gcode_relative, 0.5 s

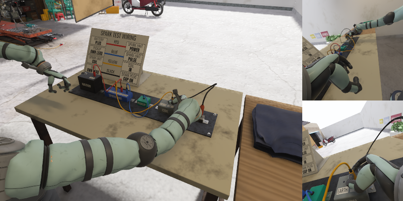R 749 -211 68, 9 89 -45, 99 -14 -9, 1, tips 14 29 89, 16 47 92, 6 38 53. L 420 168 121, -32 -41 -85, -78 62 -1, 16, tips 14 -19 91, 14 -60 92, 5 -37 62. Base. Camera 101 -575 572, 66 49 -57, 60 -80 1

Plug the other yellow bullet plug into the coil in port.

T1 G91 G1 X-0.4 Y-0.1 Z-9.1 A0.0 B0.0 C0.0 S0.0
T2 G91 G1 X0.0 Y0.0 Z0.0 A0.0 B0.0 C0.0 S16.8
